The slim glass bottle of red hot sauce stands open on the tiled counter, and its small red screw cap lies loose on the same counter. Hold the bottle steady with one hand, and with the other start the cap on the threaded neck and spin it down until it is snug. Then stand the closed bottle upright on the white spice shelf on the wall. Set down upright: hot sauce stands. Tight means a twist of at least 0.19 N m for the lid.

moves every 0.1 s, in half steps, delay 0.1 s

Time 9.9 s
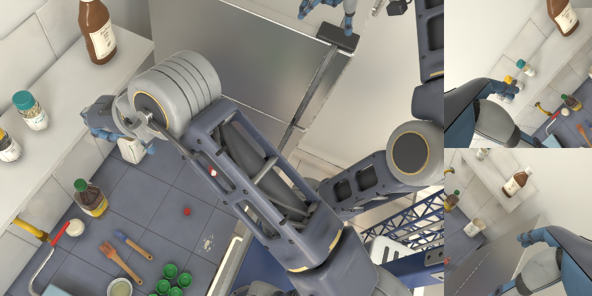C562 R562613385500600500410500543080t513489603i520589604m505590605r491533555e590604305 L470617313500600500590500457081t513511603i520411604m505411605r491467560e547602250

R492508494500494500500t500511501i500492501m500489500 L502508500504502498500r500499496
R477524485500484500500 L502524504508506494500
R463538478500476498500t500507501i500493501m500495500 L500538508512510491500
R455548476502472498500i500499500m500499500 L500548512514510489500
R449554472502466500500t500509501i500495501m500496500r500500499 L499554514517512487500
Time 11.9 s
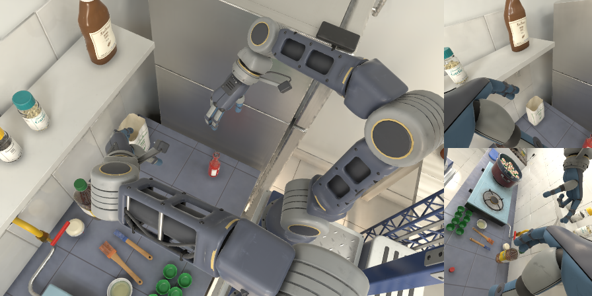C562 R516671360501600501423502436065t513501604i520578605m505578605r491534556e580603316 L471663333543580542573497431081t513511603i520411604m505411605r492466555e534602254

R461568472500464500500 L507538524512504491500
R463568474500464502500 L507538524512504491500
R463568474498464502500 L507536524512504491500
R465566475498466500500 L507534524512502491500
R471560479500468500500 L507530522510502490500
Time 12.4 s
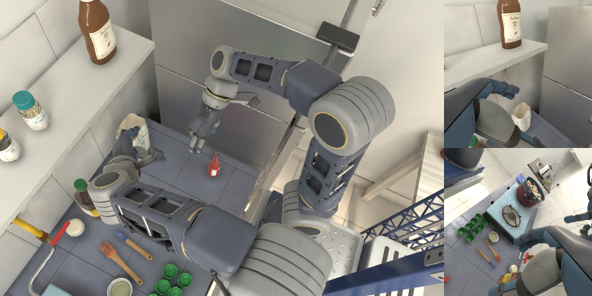C562 R505691353500600501449501414065t513501604i520578605m505578605r491534556e556604320 L472674340552570549570499428081t513511603i520411604m505411605r492466555e525604260

R475552481500472502500 L507526518508502492500
R479544483498476502500 L505522516506502494500
R483536485498480500500 L505518514506500496500
R488524490500488500500 L504510508504500496500
R496510496 L504502502502500498500
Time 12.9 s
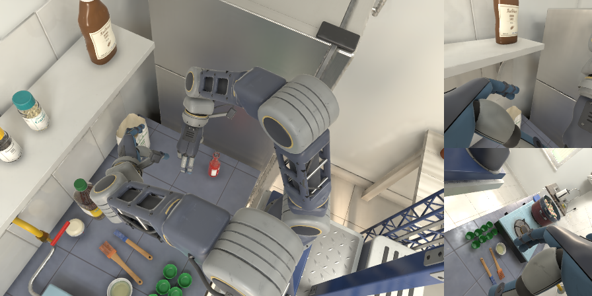C562 R497705348500600500473500404065t513501604i520578605m505578605r491534556e539608322 L473681346557563553569500427081t513511603i520411604m505411605r492466555e518606265

hold
hold
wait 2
R502496498
L504498498
R504496498
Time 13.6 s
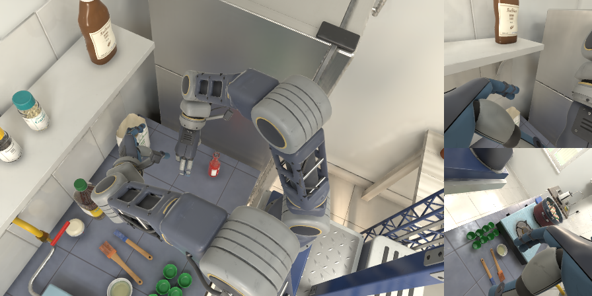C562 R497706347500600500474500403065t513501604i520578605m505578605r491534556e537609322 L473682347557562554569500427081t513511603i520411604m505411605r492466555e518607266

hold
hold
hold
R502500498 L502500498
R502506498e498508500 L502504498e500506500
R502512498e498514500 L502512498e500514500
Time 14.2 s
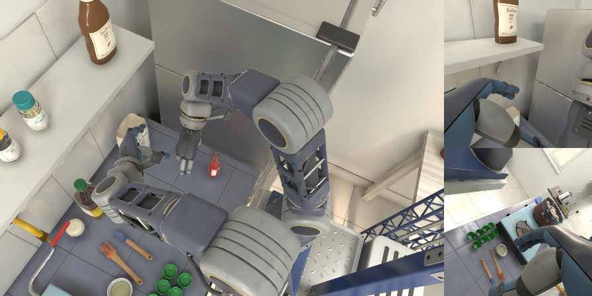C562 R497706347500600500474500403065t513501604i520578605m505578605r491534556e538609322 L474682346557562554569500427081t513511603i520411604m505411605r492466555e518606266

R502518498e500522500 L502518498e500522500
R502524498e500526500 L502524498e500528500
R502530500e500534500 L502530500e500534500
R502536500e500540500 L502534500e500540500
R502542498e498544500 L502540498e498542500
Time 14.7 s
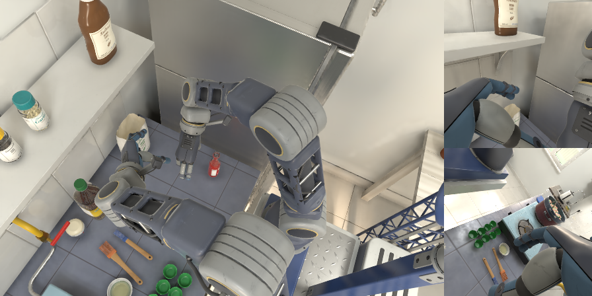C562 R497713347500600500474500403065t513501604i520578605m505578605r491534556e537615322 L474689347557562554569500427081t513511603i520411604m505411605r492466555e518613266

R502546498e494544502 L502546498e496544502
R502550498e492544504 L502550498e494544506
R502546498e494542502 L502546498e496542504
R502540498e498540500 L504540498e498540502
R502536500e500540500 L502538500e498540500
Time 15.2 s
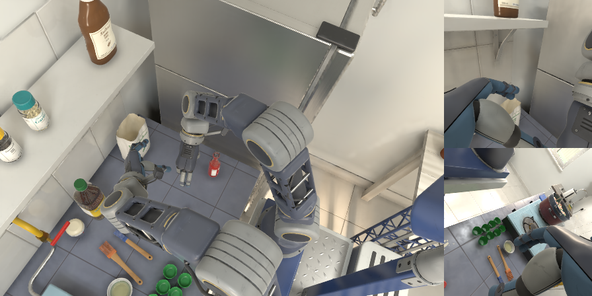C562 R497726347500600500474500403065t513501604i520578605m505578605r491534556e536627323 L474702346557562554569500427081t513511603i520411604m505411605r492466555e517624266

R502538500e500540500 L502538500e498542500
R502540498e500542500 L502538498e500542500
R502540498e500542500 L502538498e500542500
R502538498e500542500 L502538498e500542500
R502538500e500542500 L502540498e500542502
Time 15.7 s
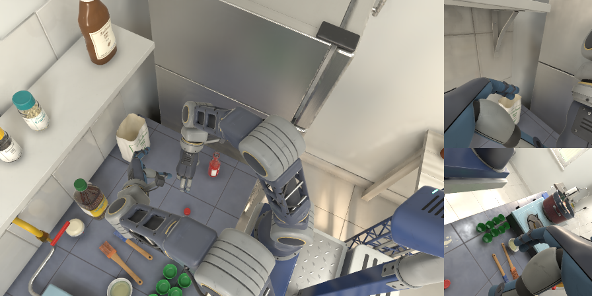C562 R497738347500600500474500403065t513501604i520578605m505578605r491534556e536638323 L474713346557562554569500427081t513511603i520411604m505411605r492466555e517636266

R502538500e500542500 L502538498e500542500
R502540498e498542500 L502540500e498542500
R502540498e500542500 L502538500e498542502
R502538498e500542500 L502538498e500542500
R502540500e500542500 L502540498e498542500
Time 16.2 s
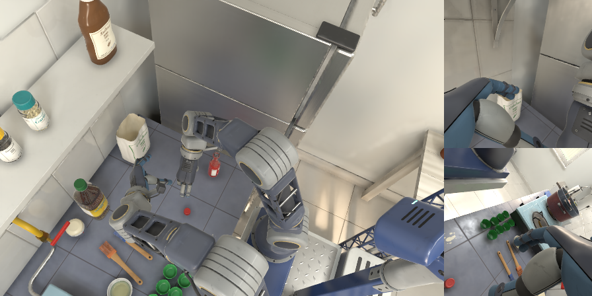C562 R497749347500600500474500403065t513501604i520578605m505578605r491534556e536649323 L474724346557562554569500427081t513511603i520411604m505411605r492466555e517647266

R500540500e498542502 L502540498e498542502
R502538498e500540500 L502538500e500540502
R502538498e500540500 L502538500e500540500
R502538498e500540500 L502538498e500542500
R502540500e498542500 L502540498e498542502
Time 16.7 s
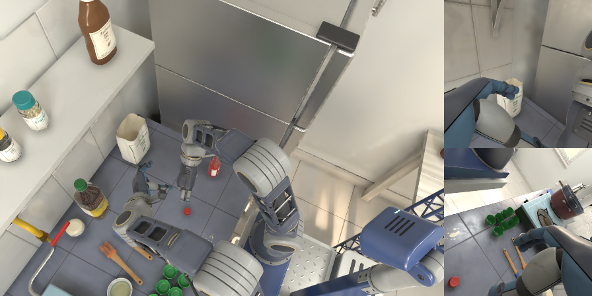C562 R497760347500600500474500403065t513501604i520578605m505578605r491534556e536661323 L474736346557562554569500427081t513511603i520411604m505411605r492466555e517658266

R502540500e498542500 L502540500e498542500
R502538498e500542500 L502538500e500542500
R502540498e500542500 L502538498e500542500
R502538498e500542500 L502538498e500542500
R500540500e500542500 L502540498e498542502
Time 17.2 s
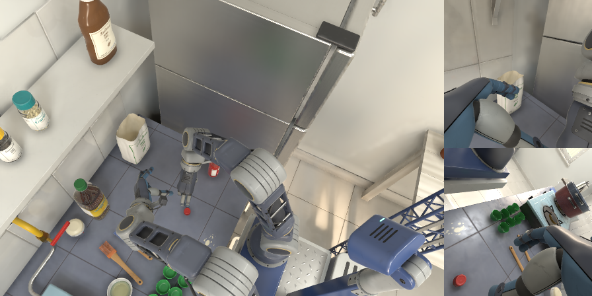C562 R497771347500600500474500403065t513501604i520578605m505578605r491534556e536672323 L474747346557562554569500427081t513511603i520411604m505411605r492466555e517670266

R500540500e498542502 L502540498e498542502
R502542500e498542500 L502540500e498542502
R502540498e500542500 L502540500e498542502
R502538498e500542500 L502540500e498542500
R502540498e498542500 L502540498e498542500
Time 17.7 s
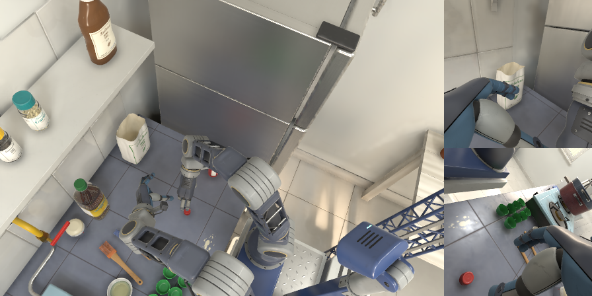C562 R497783347500600500474500403065t513501604i520578605m505578605r491534556e536683323 L474758346557562554569500427081t513511603i520411604m505411605r492466555e517681266

R502538500e500542500 L500538498e500542500
R502540500e500542500 L500540498e500542502
R502538500e500542500 L502538500e500542500
R500540498e498542500 L502540500e498542500
R500540498e500542500 L502538498e500542500
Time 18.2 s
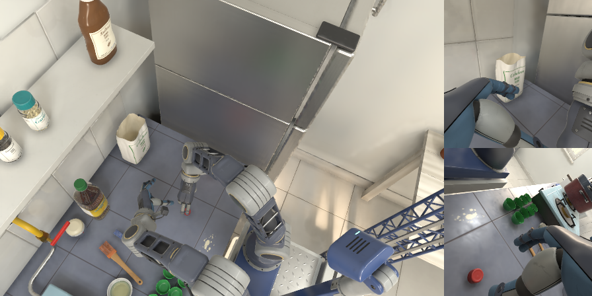C562 R497794347500600500474500403065t513501604i520578605m505578605r491534556e536695323 L474770347557562554569500427081t513511603i520411604m505411605r492466555e517692266

R502538498e500542500 L502538498e500542500
R502534500e502540500 L502534500e502540500
R502530500e506538498 L502530500e504538498
R502522500e506532498 L502522498e504532498
R500516498e502522498 L502516498e500522498
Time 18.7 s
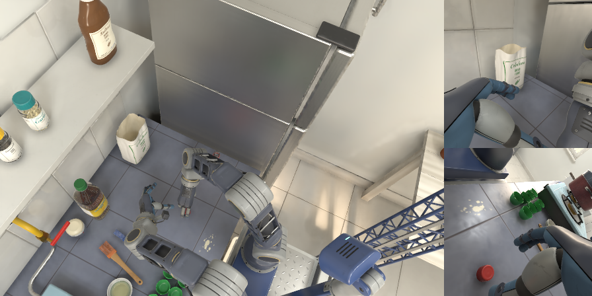C562 R497804347500600500474500403065t513501604i520578605m505578605r491534556e537706322 L474780346557562554569500427081t513511603i520411604m505411605r492466555e518703266

R500510498e498512500 L502510500e498512500
hold
hold
R502500500
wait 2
R500518500500498500500t500505500i500495500m500495500
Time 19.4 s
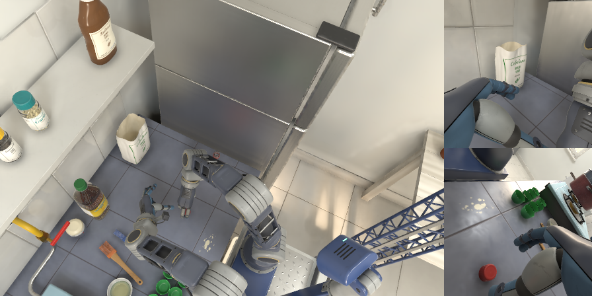C562 R497806347500600500474500403065t513501604i520578605m505578605r491534556e538709322 L474781347557562554569500427081t513511603i520411604m505411605r492466555e518706265

R498538500
R498546498t500505500m500495500
R498542498t500505500i500495500m500495500
R500538500t500505500i500495500m500495500
R500532500t500505500i500495500m500495500
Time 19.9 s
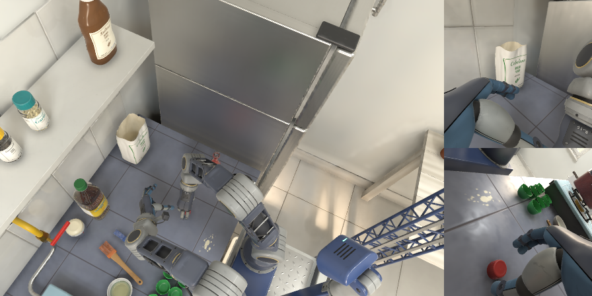C562 R496815347500600500475500403054t513506604i520573605m505572605r491534556e531712324 L474781347557562554569500427081t513511603i520411604m505411605r492466555e518706265

R500526498t500504500i500495500m500495500
R502520498t500504500i500495500m500495500
R502510500t500504500i500495500m500495500
Rt500504500i500495500m500495500
Rt500504500i500495500m500495500
